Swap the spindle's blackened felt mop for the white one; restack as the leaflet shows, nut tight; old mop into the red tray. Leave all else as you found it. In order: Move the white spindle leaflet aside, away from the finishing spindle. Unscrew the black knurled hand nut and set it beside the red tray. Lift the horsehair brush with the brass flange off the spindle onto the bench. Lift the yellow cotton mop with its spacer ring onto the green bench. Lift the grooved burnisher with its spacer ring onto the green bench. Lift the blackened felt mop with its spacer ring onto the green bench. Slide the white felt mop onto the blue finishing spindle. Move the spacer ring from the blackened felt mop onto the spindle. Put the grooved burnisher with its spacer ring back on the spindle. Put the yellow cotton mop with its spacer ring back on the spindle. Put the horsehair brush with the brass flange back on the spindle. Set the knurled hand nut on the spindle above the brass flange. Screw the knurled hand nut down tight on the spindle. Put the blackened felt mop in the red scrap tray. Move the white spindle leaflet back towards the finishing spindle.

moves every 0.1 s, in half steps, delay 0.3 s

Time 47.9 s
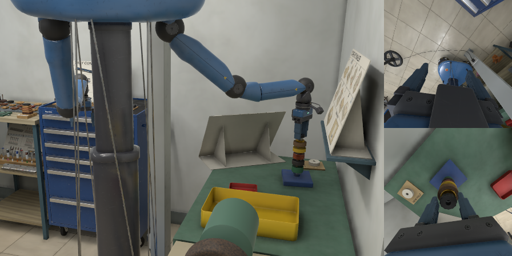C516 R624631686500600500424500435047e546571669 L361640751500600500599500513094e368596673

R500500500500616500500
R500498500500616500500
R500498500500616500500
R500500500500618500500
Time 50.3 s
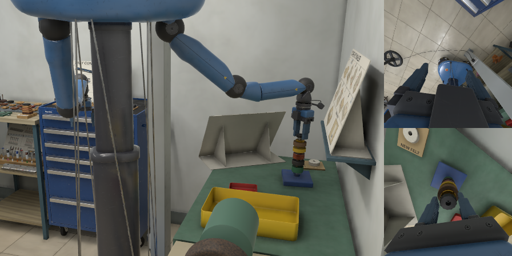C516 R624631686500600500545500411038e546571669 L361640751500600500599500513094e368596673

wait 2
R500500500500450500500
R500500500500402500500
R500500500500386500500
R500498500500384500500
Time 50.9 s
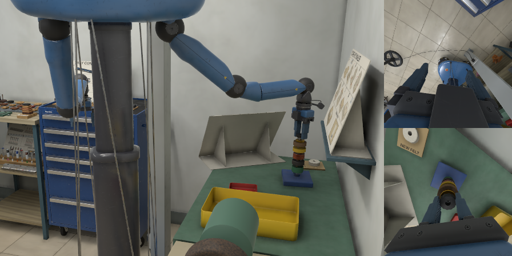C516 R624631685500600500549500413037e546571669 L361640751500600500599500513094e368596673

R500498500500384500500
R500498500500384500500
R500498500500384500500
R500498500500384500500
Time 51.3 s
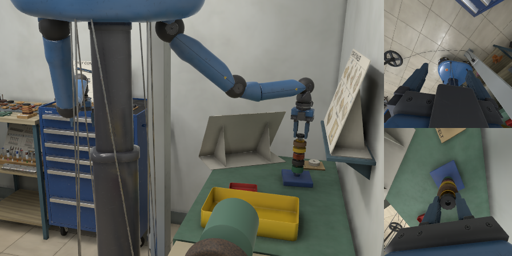C516 R624631686500600500598500481037e546571669 L361640751500600500599500513094e368596673

R500498500500384500500
R500498500500382500500
R500496500500382500500
R500496500500384500500
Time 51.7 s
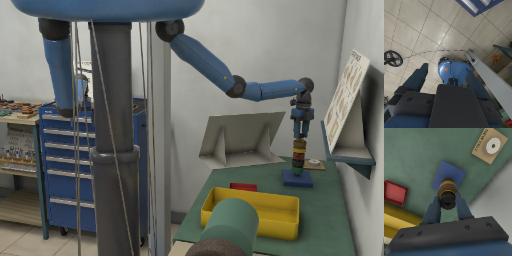C516 R624631686500600500577500564037e546571669 L361640751500600500599500513094e368596673

R500496500500384500500
R500496500500384500500
R502496500500384500500
R502496500500384500500
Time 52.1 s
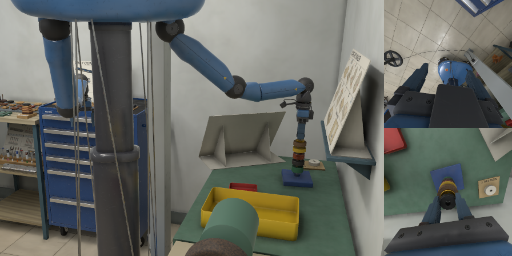C516 R624631685500600500499500600037e545571669 L361640751500600500599500513094e368596673

R502496500500384500500
R500494500500384500500
R500494502500384500500
R500494502500382500500
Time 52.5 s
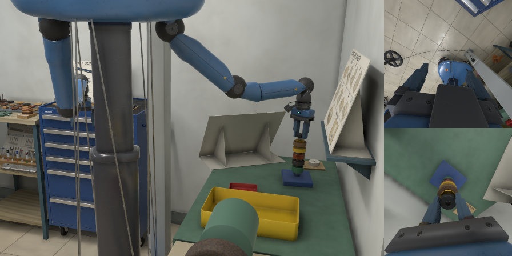C516 R624630685500600500422500562037e546571669 L361640751500600500599500513094e368596673

R500494502500382500500
R500494502500384500500
R500494502500384500500
R500494502500384500500
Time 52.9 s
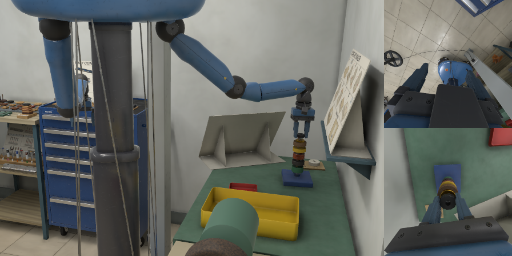C516 R624630685500600500402500479037e546571669 L361640751500600500599500513094e368596673

R500498500500384500500
R498500498500392500500
R498500498500432500500
hold
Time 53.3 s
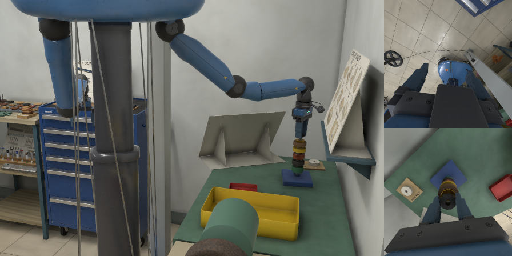C516 R624629686500600500454500411037e546571669 L361640751500600500599500513094e368596673

hold
R500498500
hold
R498492500
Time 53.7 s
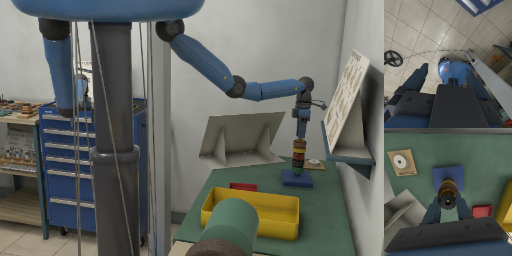C516 R624630686500600500494500400037e546571669 L361640751500600500599500513094e368596673

R496482499
R492462497
R483448492500502502500
R472462484499504504500
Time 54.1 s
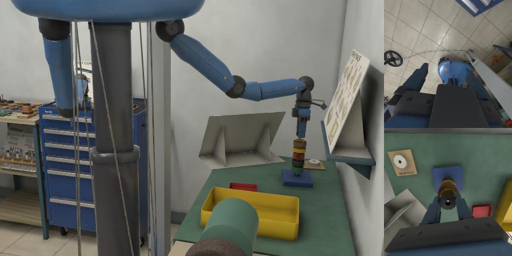C516 R624628686500600500494500400037e545571669 L361640752500600500599500513094e368596673

R465490477500504502500
R460534470500506502500
R456570466500506500500
R455586463500506500500
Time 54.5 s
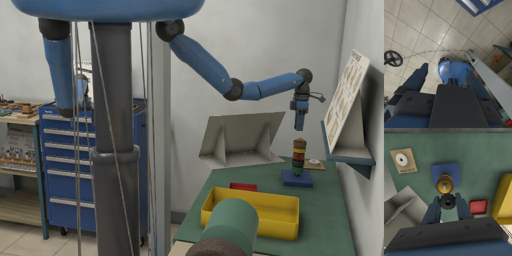C516 R618621682499600500491500400037e542576668 L361640751500600500599500513094e368596673

R455588463500506500500
R454588465500506498500
R455588463500506498500
R455586463500506500500
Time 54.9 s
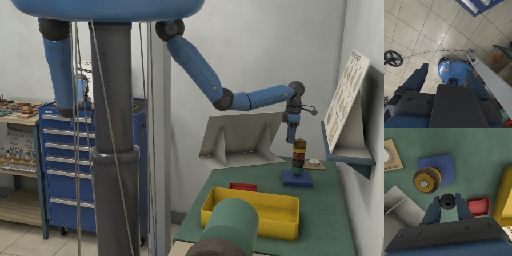C516 R608638675499600500487500401037e530586663 L361640751500600500599500513094e368596673

R455586463500506500500
R457588464500506498500
R458586468500506498500
R467580475
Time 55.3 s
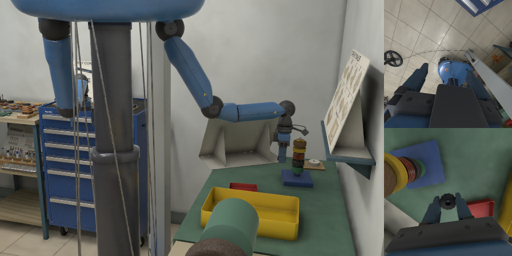C516 R598658667499600500482500402037e520592659 L361640751500600500599500513094e368596673

R478572483500502500500
R487558490
R497544495
R500526500
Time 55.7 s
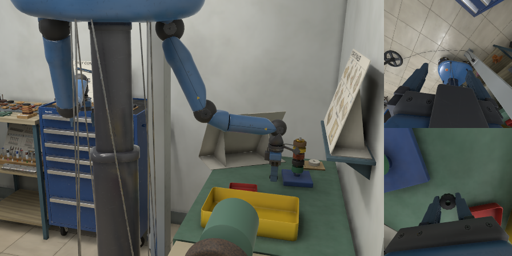C516 R591676661500600501479500402037e515595657 L361640751500600500599500513094e368596673

R500512500500500498516
hold
R500500500
hold
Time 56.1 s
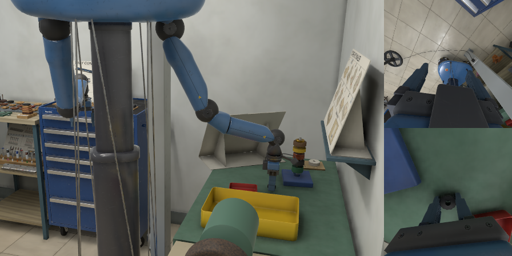C516 R591682661500600501479501402037e516594657 L361640752500600500599500513094e368596673

hold
hold
hold
hold
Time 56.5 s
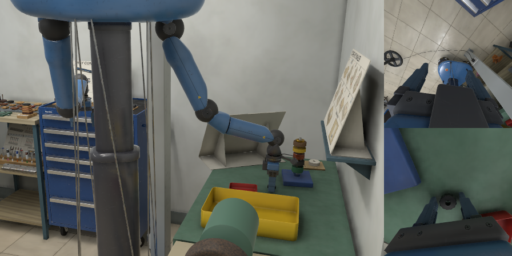C516 R591683661500600501479501402053e516594657 L361640751500600500599500513094e368596673

R498488500
R500472500
R504450503499498496500
R507432507499496490505
R518418519501492478500
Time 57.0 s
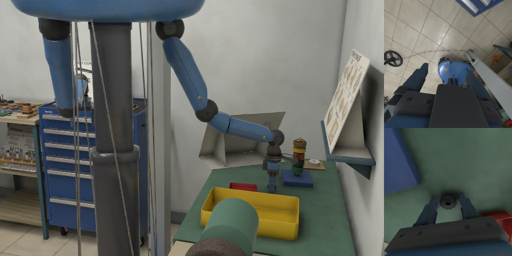C516 R591682661501600501479501402053e516594657 L361640751500600500599500513094e368596673

R528414530503490466512
R542418544501490452500
R553424554498494439519
R561426559495496433500
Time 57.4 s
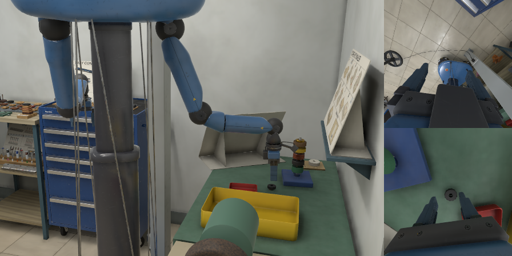C516 R594665664513599501483503401053e505598657 L361640751500600500599500513094e368596673

R564426561492498428506
R561428559487500430500
R551432553487502436503
R537448541490502452500
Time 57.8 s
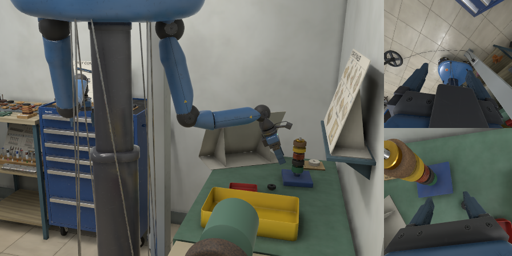C516 R606648675556583499490506401077e494601659 L361640751500600500599500513094e368596673

R522468527492500469500
R513484512
hold
R500498500
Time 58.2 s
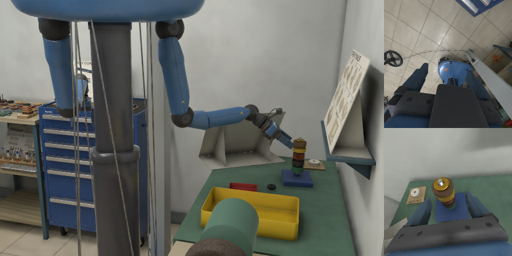C516 R615636685584553492490501400081e492601661 L361640752500600500599500513094e368596673

hold
hold
hold
R506502499
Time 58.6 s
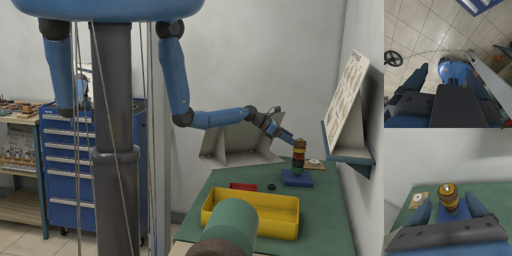C516 R616634686586550492491500400081e492601661 L361640751500600500599500513094e368596673

R512502498500500498495
R523502497
R533504496500500500491
R537504495
R535506495
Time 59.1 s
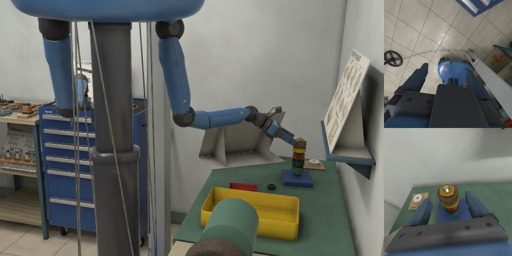C516 R619635686587549492491500400076e494601661 L361640751500600500599500513094e368596673

R527504498
R516502498
hold
hold
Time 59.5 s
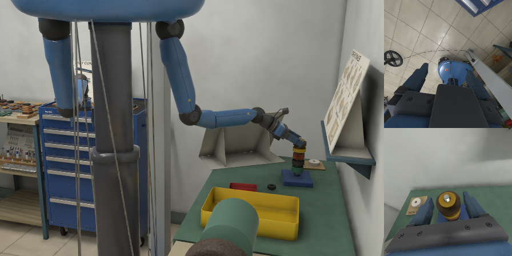C516 R626636685587550492491500400072e499600663 L361640752500600500599500513094e368596673

R500498500500500500479
hold
hold
hold
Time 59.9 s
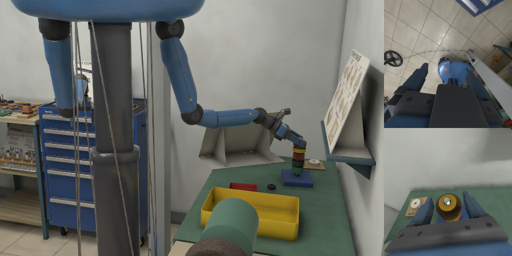C516 R627636685586550492491500400072e501599663 L361640751500600500599500513094e368596673

hold
hold
hold
R500500500500500500492
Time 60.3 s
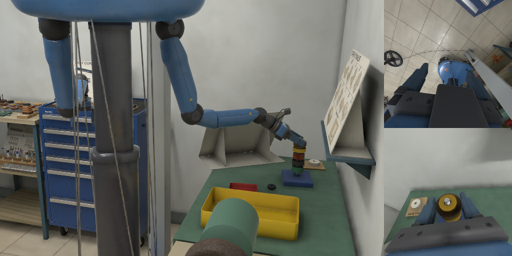C516 R627636685586550492491500400057e501599663 L361640752500600500599500513094e368596673

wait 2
R500490500
R500478500
R498462500
R496450499
R484450498500502500500
R470460496500506500500
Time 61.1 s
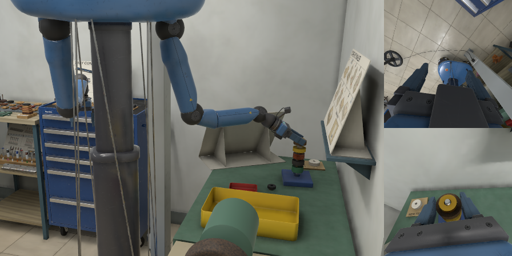C516 R627633685586550492491500400057e501599663 L361640752500600500599500513094e368596673

R454482496500506500500
R444508496500506498500
R440536496500506498500
R444554496
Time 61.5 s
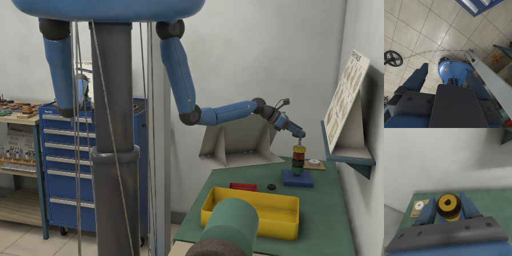C516 R624624685586550490489500401057e498600663 L361640752500600500599500513094e368596673

R452568497500498500500
R460576499500496500500
R464580499500494500500
R464582501500492502500
